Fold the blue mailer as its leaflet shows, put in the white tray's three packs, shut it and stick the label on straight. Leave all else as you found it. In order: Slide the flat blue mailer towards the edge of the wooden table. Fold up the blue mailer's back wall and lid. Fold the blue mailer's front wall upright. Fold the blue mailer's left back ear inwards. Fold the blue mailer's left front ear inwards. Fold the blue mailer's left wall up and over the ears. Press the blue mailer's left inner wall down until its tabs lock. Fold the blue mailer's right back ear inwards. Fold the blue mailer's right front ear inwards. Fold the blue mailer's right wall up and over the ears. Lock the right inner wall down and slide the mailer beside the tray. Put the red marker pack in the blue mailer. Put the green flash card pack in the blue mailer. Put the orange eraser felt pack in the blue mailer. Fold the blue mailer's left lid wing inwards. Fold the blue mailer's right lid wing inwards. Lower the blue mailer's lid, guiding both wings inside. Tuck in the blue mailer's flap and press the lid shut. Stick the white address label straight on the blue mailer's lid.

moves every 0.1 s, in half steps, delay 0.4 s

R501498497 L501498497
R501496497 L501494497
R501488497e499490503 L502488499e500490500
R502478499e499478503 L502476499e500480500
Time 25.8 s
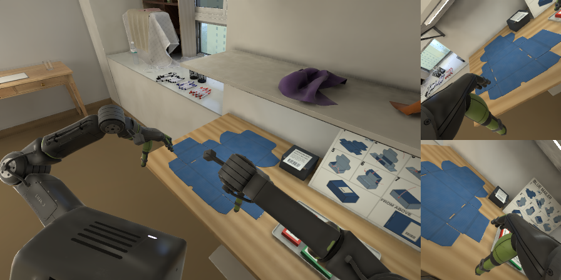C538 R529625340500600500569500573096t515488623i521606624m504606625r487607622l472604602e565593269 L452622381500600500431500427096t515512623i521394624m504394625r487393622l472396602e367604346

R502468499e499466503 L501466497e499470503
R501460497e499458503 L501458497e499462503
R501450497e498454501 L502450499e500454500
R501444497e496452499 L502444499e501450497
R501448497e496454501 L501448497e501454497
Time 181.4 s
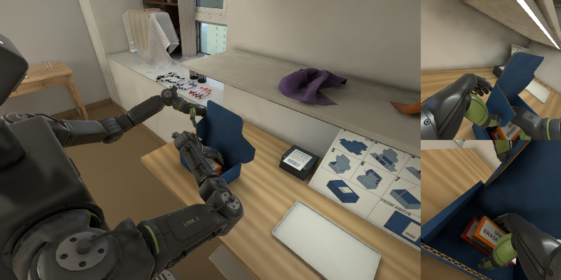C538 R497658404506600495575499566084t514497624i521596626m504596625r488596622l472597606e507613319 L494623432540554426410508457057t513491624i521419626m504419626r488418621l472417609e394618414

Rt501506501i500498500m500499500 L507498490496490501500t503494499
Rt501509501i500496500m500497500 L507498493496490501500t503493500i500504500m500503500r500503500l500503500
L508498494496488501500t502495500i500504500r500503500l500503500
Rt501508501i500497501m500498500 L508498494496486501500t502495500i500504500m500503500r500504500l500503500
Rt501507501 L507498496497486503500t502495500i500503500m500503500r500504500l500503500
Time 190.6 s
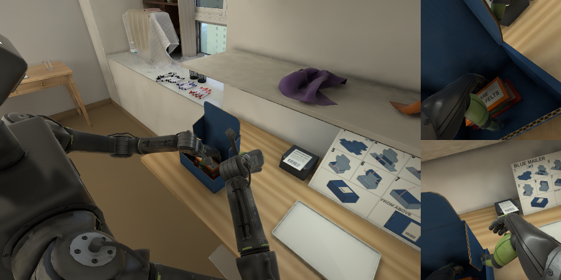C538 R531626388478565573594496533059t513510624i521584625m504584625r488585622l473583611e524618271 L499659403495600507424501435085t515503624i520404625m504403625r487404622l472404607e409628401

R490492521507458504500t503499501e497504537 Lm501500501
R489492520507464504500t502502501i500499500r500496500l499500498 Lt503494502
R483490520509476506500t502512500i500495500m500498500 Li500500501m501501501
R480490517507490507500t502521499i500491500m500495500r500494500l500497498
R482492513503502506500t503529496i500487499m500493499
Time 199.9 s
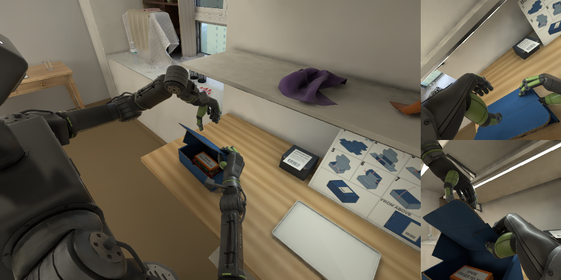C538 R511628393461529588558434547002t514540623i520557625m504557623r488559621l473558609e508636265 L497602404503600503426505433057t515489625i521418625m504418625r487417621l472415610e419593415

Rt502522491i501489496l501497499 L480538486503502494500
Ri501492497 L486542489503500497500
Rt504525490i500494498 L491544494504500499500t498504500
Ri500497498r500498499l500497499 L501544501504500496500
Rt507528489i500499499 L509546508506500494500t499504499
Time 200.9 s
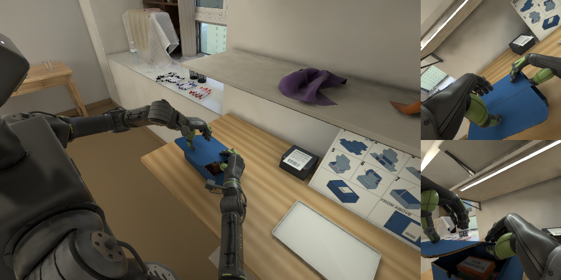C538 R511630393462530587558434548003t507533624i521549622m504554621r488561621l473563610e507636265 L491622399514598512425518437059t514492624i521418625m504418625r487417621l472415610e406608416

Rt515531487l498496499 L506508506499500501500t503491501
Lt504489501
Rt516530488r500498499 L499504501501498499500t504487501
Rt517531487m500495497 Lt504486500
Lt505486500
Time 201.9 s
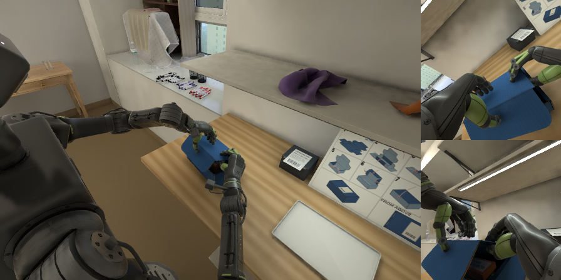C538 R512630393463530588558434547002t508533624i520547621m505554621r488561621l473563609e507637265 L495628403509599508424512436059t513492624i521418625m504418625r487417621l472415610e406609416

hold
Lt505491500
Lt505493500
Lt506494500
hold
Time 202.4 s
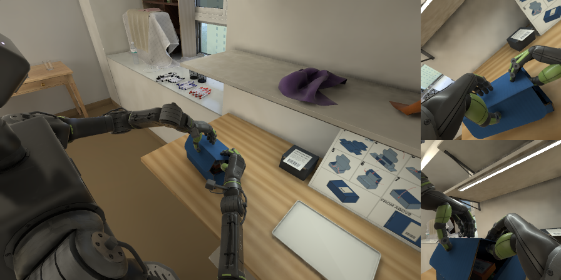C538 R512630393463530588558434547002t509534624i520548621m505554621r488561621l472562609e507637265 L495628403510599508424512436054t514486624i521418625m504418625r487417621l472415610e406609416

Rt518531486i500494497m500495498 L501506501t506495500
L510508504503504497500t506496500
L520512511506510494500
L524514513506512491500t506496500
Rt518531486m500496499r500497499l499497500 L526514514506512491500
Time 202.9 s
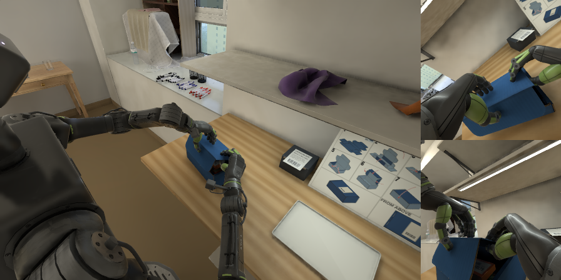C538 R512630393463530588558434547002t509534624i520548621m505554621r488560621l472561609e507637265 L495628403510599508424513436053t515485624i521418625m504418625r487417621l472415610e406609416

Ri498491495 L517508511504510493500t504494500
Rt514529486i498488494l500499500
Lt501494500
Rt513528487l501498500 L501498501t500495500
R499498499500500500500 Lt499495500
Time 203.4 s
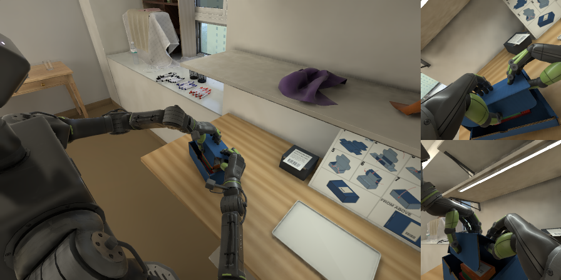C538 R512629393463530588559434547002t514536624i522551623m505555622r488559621l471558609e507637265 L500631406515598510419518445056t518489625i521418625m504418625r487417621l472415610e405610416

Lt499495500
Lt499496500
Ri498486493r500499500l502499500 Lt498496500
Rt512526488
Rt506513496i499493497m500498499l500499500 Lt498496500
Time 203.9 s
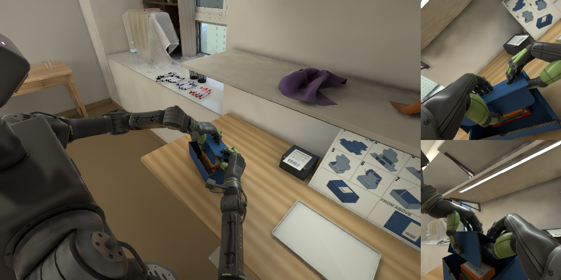C538 R512629393463529588559434547002t515536624i522552623m505555622r488558621l472557609e507637265 L500631406516598510418519446055t518488625i521418625m504418625r487417621l472415610e404610416

R496500499t499500500i499500500m500501500r500501500l499501500
Rt500498500i499503500m500503500r500503500l499502500 Lt498496499
Rt500496499i500505500m500505500r500505500l499505500
Rt501488499i501513501m500509501r500512500l498514500 Lm501501500
Rt501487499i501518501m500514502r500510501l500514500 Lt499497500
Rt502488500i499515502m500511503r500508501l501511500
Ri498506501m499506502 Lm500503500
hold
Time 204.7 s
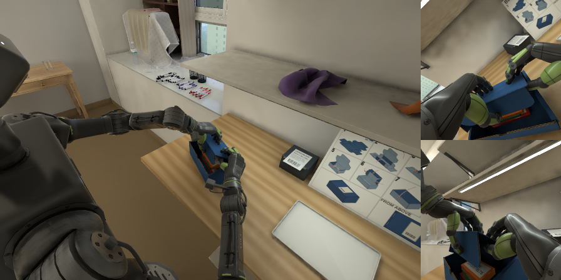C538 R512629393462529588559434547009t514532625i522555623m505558622r488560621l472559609e507637265 L500631406516598511418519446056t515488624i521418625m504416625r487417621l472415610e404610416

Rt501500500l500501500 Lm500503500
R501496487t501502500
R505492469499498501500t501503500 Lm500504499
R512488450t500504500
R518482439500500500500t499504500
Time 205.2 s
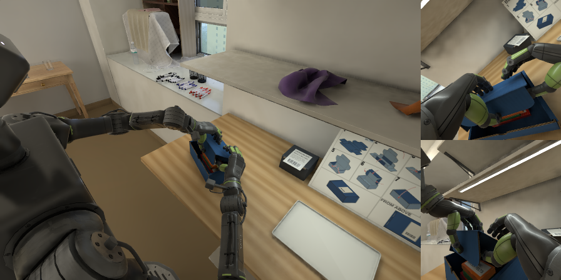C538 R512629393462529588559434547039t515517624i521571625m504571625r487571622l473573609e507637265 L500631406516598511418519445057t515489624i521418625m504416626r487417621l472415610e404610416

R522476429 Lm499504499
R526470422t499500500m500499500r500499500l500499500 Lt500495500
R542472429491506494500t500502500r500498500l500497500 L496500501501504499500m500505500
R559480446476514487500t501512498i500495499m500497499 L492500503503514494500m500505500
R566490473462522479500t500505500i500499500m500499500 L486506503506518489500t501495500
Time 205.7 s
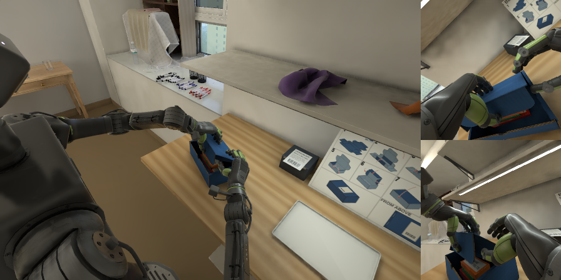C538 R515627383462530587559435548035t516521624i521571625m504571625r487571622l472574609e510633255 L501631406516598511418519445057t514489624i521418625m504417625r487417621l472415610e404610416

R568500499452528475500t501513497i500494499m500496499r500499500 L482514504508518483500
R565506514450530474500t500499500i500501500m500500501 L480522503510514482500
R567508518449530472500t500508498i500496499m500497499 L482524499508506486500t498496500i500499500m500503499r500499500l500499500
R568510516446532472500t499492502i500502501m500501501 L480520492504502490500t498497500i500498500l500498500
R568512516447532474500 L477510489503500494500t497497500m501503499
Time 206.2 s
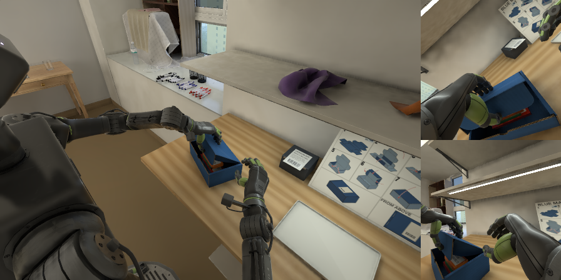C538 R529623367474547584558438553024t516529623i521568624m504569625r488570622l472571609e516618239 L500631406521597511415524453056t516489624i521418625m504418625r487417621l472415610e399611417

R568516519457532469500e519500578 L476504487t498499500i500498500m501503500r500498500l500498500
R570524526471532461500e506518579 L476502487
R565532533494528458500 L477504489t499501500i500497500m500501500r500496500l500498499
R554538536515522456500 L483510492496500504500t499501500
R541540532528514457500 L489512494496500507500t499503500i500496500m500501499r500496500l501497499
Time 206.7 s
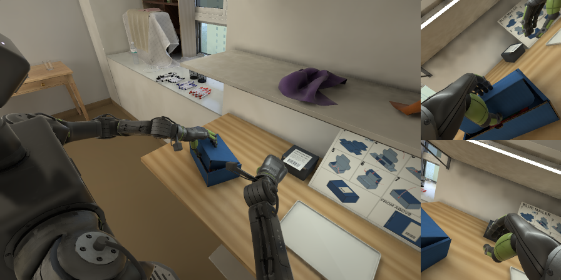C538 R549627370511584554561452562024t515528624i521568625m504568625r488569622l472571609e526609253 L495636406533593516416537460060t515490625i521415625m504415625r487416621l472413610e389616417

R531538528531510463500 L490512496496500507500t500504500i500498500m500501499l501499500
R526536525529508467500e448564539 L491510497497500506500t501503500i500500501
R523536525527506467500e455546546 L491512497497500506500t501503500i500501500m500502500r500499500l500499500
R521534524525504469500e462534553 L493514496496500507500i499500500r500499500l500497499
R513522518518502479500 L494514497496500507500i500500499
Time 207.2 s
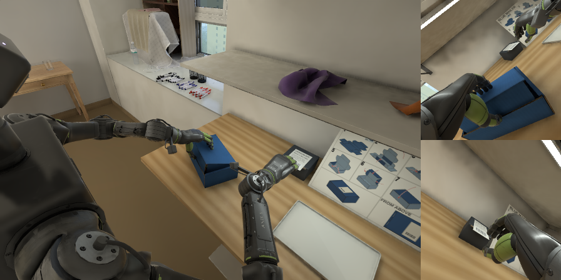C538 R568635379552572545554431548028t515525624i521568625m504568626r488569622l472571609e521622268 L491638403531594515415535460066t514492625i521411625m504411625r487412621l472410609e386617416

R503506508 L496512499497500506500t500502500i500499500r500498500
R497496500503500497500 L494512497497500506500
L494512497499500507500
L496508496499500504500
L499502499499500501500m500503501
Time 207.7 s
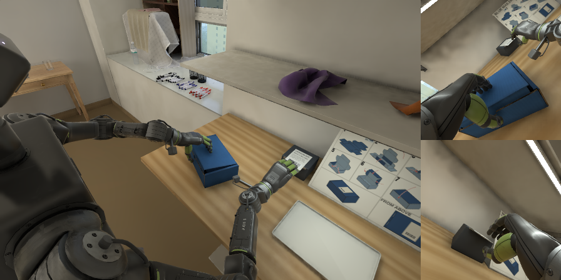C538 R575643386571544555534410527028t515525624i521568625m504568626r488569622l472571609e511633279 L489641403526596512414529459072t515496625i521410625m504409625r487410621l473408608e386617416

hold
L499500499m500502501
hold
hold
hold
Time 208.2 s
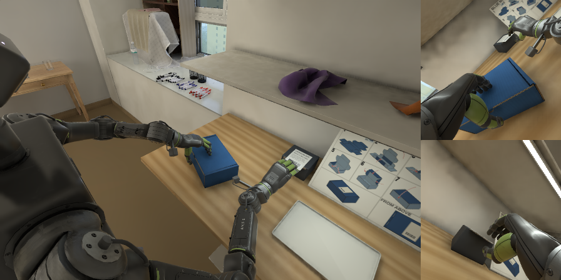C538 R575643386571542556533409526028t515525624i521568625m504568626r488569622l472571609e511633280 L488644402522597511412525459074t515498625i521409625m504409625r487408621l473408608e386617416

R500498497
hold
Lm500501500
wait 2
L499478501
R499496499 L503454508499502501500
L513444535500512506500m500499500e510454524
L520454562499524510500e506442528
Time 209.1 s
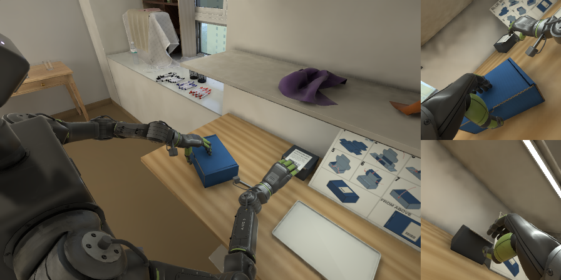C538 R575643386571542556533409526028t515525624i521568625m504568626r488569622l472571609e511633280 L488644402523597511413525459074t515498625i521409625m504409625r487408621l473408608e386617416

L529474590497534514500
L533494606497542517500
L535502607499542516500
L535502599499540513500
L529504585499536513500
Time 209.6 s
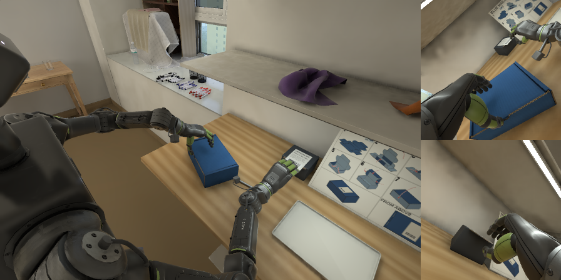C538 R575643386571542556533409526028t515525624i521568625m504568626r488569622l472571609e511633280 L491635410519598508408520467074t515498625i521409625m504409625r487408621l473408608e388609420

L523510571500530511500
L520516559500524508500
L512534540500516506500
L503556517501508504500
L489556503
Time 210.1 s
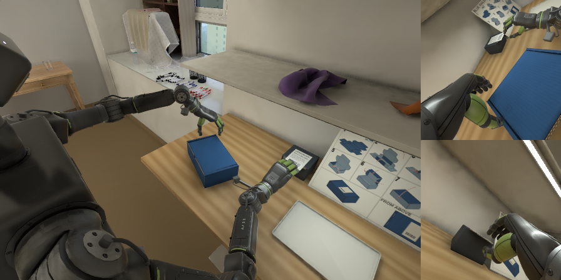C538 R575643386571542556533409526028t515525624i521568625m504568626r488569622l472571609e511633279 L500635437505600501400505502074t515498625i521409625m504409625r487408621l473408608e400598422

L475534495501500499500
L465514490
L459504490500498500500
L458498492500496500500
R499498499 L458498492500496500500
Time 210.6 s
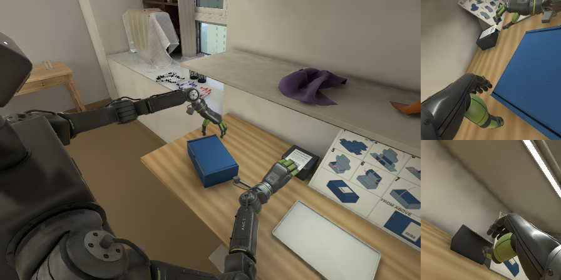C538 R576643386571542556533409526028t515525624i521568625m504568626r488569622l472571609e511633279 L502646446499600500401500516074t515498625i521409625m504409625r487408621l473408608e412598417

L459498490500496500500
L460498489i500502500
L460498486500498500500e462498510
L463498486499496501500
L463498486
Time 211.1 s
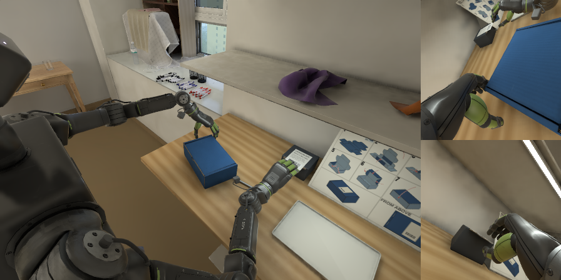C538 R575643386571542556533409526028t515525624i521568625m504568626r488569622l472571609e511633279 L492648444501600500401501513075t515498625i521408625m504409625r487408621l473408608e399603421

L466498486500498500500t500499500m500502500r500503500l500502501
L479486499500498500500t500489500m500512500r500513500l500512501
L496470516
L490444521500502500500t500490500m500512500r500512500l499511500
L473422516500504497500t500491500m500512500r500512500l499510500
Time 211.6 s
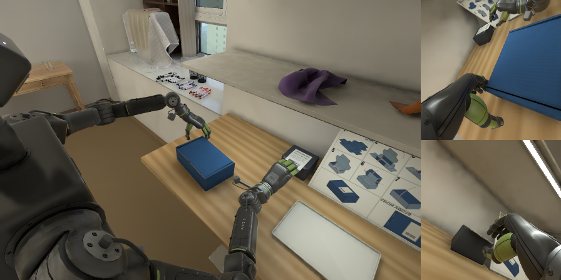C538 R575643386571542556533409526028t515525624i521568625m504568626r488569622l472571609e511633279 L482648441500600500401500510074t515498625i521409625m504409625r487408621l473408608e386603423

L446422492498514487500t500491500m500512500r500512500l500511500
L423438464496528479500t500491500m500513500r500512500l500511500
L423460455496530479500t500490499m500513499r500512500l500512500
L440474461497524483500t500489499m500511499r500511500l500506500
L467486476496516490500t500489500m500506500r500505500l500506500
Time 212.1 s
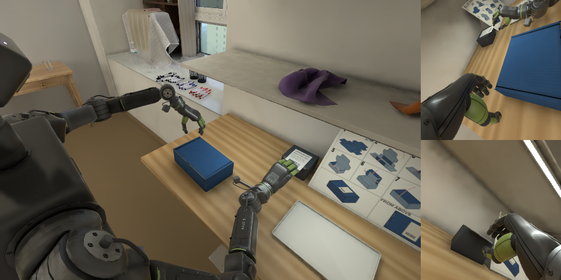C538 R576643386571543556533409526028t515525624i521568625m504568626r488569622l472571609e511633279 L477637444501600500401501510054t515485625i521410625m504424626r487424621l472424609e382599425

L490494490t500491500m500503500r500503500
Lt500501500i500503500m500501500r500490500l500492500
Lt501493497i500510500m500504499r500493500l500493500
Lt500497500i500507500m500501500r500503500l501503499
Lt500498500i500512500r500505500l501506499
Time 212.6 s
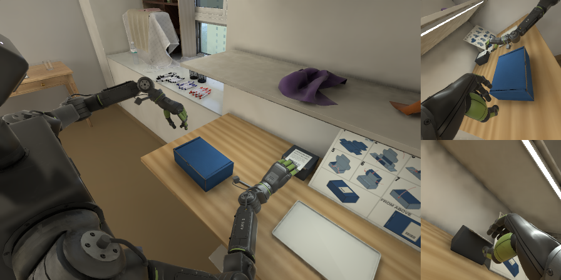C538 R575643386571542556533409526028t515525624i521568625m504568626r488569622l472571609e511633279 L461627436517598495407518531029t515470624i521410625m504442625r487442621l472438610e363598423

Lt500501501i500512500r500505500l500506500
L499498496t500499500i500512500m500499500r500503500l500502500
Li500512500
Lt500499500i500512500
Li500512500
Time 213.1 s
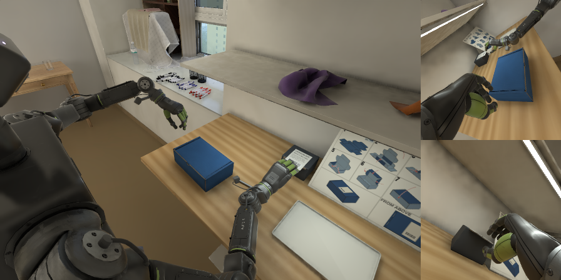C538 R575643386571542556533409526028t515525624i521568625m504568626r488569622l472571609e511633279 L462627436517598494407518531017t515464624i521419625m504445625r487440622l473439609e363599423

Lt501494498i500502499m500502499
Lt500500501i501500500m500500501
R504498501 Lt500497499i500503499m500501500
R516498513 Lt501490496i500509498m500502499
R526498525 Lt500501500i500504500m500499500
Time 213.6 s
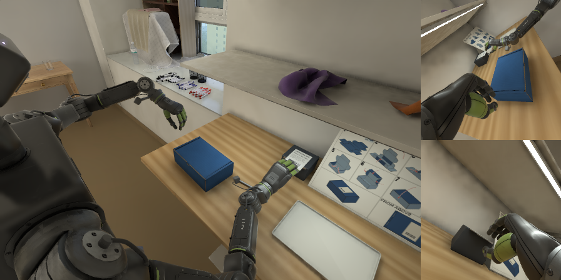C538 R575643386571542556533409526028t515525624i521568625m504568626r488569622l472571609e511633279 L462627435517598494407518531007t515463624i521439626m504444625r487443622l472441609e363599423

R531498531 Lt500497500i500499500m500501500
R528496525 Lt500500501m500499500
R514496511 Lt500504502i500500501m500499501
R503496500
hold
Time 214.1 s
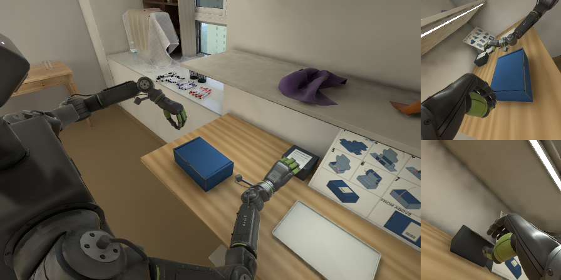C538 R579643389571542556533409526028t515525624i521568625m504568626r488569622l472571609e511632284 L461627435517598494407518531000t516456622i521445624m504446624r487443622l472441609e363599423

Rt500505500i500496500m500494500r500495500l500495500
hold
Ri500496500m500494500r500495500l500495500 L500498497
Rt500504500i500496500m500494499r500495500l500495500
Ri500496500m500494500r500495500l500495500
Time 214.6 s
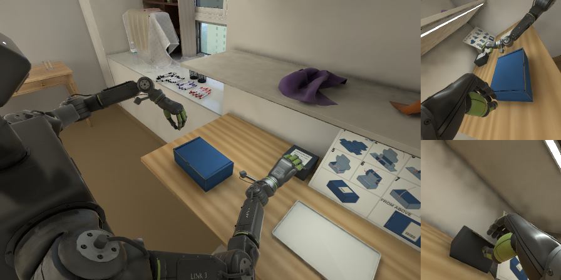C538 R582643393571542556533409526028t515525624i521568625m504568626r488569622l472571609e512630289 L461627435517598494407518531003t515462625i521443626m504444626r487443622l472441609e363599423

Rt500503500i500496500m500495500r500495500l500494500
Rt500504500i500496500m500495500r500495500l500494500
Rt500504500i500496500m500494500r500495500l500494500
Rt500504500i500495500m500495500r500495500l500494500
Rt500504500i500495500m500500499r500495500
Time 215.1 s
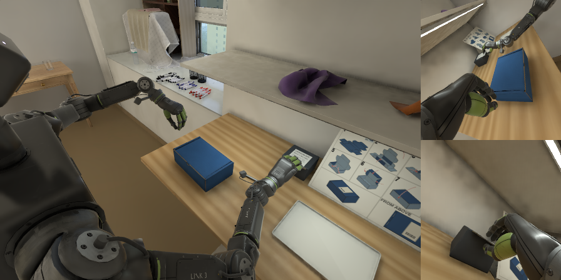C538 R582643393571542556533409526013t515532624i521562625m504559625r488561622l472563609e512630289 L462627435517598494407518531004t515462625i521444626m504444626r487443622l472441609e363599423

R500500497t500504500i500495500r500496500
Rt500504500i500495500
Rt500505500i500500499r500499500
Rt500504499i500497499m501499500r500498499l500498500
Rt501510496i499493497m501497499r501497498
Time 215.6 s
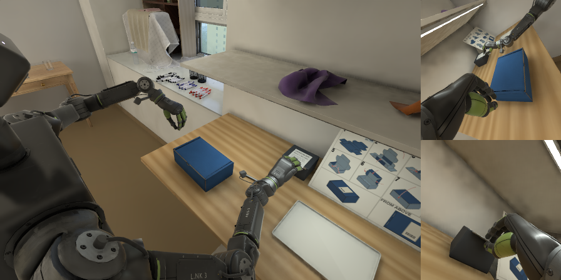C538 R582643393571542556533409526002t515537624i521555625m503554626r487553622l472554609e512630289 L461627435517598494407518531004t515462625i521444626m504444626r487443622l472441609e363599423

Rt502515493i499489496m501495498r501495498
Rr501496498
R499494496t501515494i499489496m500495498l500499500
R499484499501500499500
R500472500503500497500
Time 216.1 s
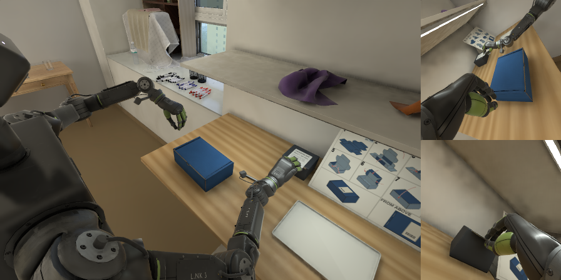C538 R582643393571542556533409526000t515540624i521554626m504555625r487553622l472552609e512630289 L461627435517598494407518531004t515462625i521444626m504444626r487443622l472441609e363599423

R503464500504500496500
R503460500506500494500
R504454501507500493500
R503450500507500493500
R496446493506500491500
